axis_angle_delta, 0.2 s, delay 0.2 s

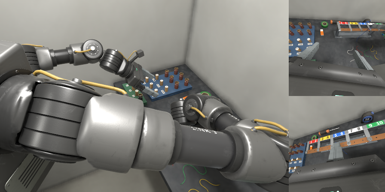R 489 -534 192, 59 -52 -61, -74 -65 -16, 0. L 599 -283 218, 28 -72 -63, -93 -35 0, 110. Camera -110 -425 813, 72 18 -67, 25 -97 0

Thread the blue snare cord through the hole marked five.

right position: 1.3 -1.9 -0.8; rotation: -0.28 0.79 0.54 2.8
left position: 0.0 0.0 0.0
